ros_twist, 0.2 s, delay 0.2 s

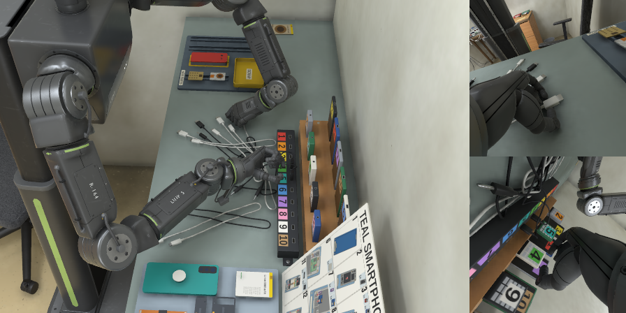R 520 -32 105, 98 -12 -14, 12 99 0, 13, tips 14 21 91, 14 58 91, 5 37 63, -9 34 55, -18 32 50. L 380 271 -2, -12 35 -93, 95 32 0, 12, tips 14 -22 90, 14 -57 91, 6 -37 62, -8 -34 55, -18 -32 50. Base. Camera 492 -991 1109, -7 70 -71, 99 11 0

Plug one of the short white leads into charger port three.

right_twist: {linear: {x: 0.000, y: 0.000, z: 0.000}, angular: {x: 0.00, y: 0.00, z: 0.00}}
right_gripper: {position: 0.013}
right_thumb: {thumb_x: 0.000, thumb_y: 0.000, thumb_z: 0.000}
right_index: {index_x: 0.000, index_y: 0.000, index_z: 0.000}
right_middle: {middle_x: 0.000, middle_y: 0.000, middle_z: 0.000}
right_ring: {ring_x: 0.000, ring_y: 0.000, ring_z: 0.000}
right_little: {little_x: 0.000, little_y: 0.000, little_z: 0.000}
left_twist: {linear: {x: 0.000, y: 0.000, z: 0.000}, angular: {x: 0.00, y: 0.00, z: 0.00}}
left_gripper: {position: 0.006}
left_thumb: {thumb_x: 0.002, thumb_y: -0.018, thumb_z: -0.001}
left_index: {index_x: 0.001, index_y: 0.021, index_z: -0.002}
left_middle: {middle_x: 0.000, middle_y: 0.000, middle_z: 0.000}
left_ring: {ring_x: 0.000, ring_y: 0.000, ring_z: 0.000}
left_little: {little_x: 0.000, little_y: 0.000, little_z: 0.000}
cmd_vel: {linear: {x: 0.000, y: 0.000}, angular: {z: 0.00}}
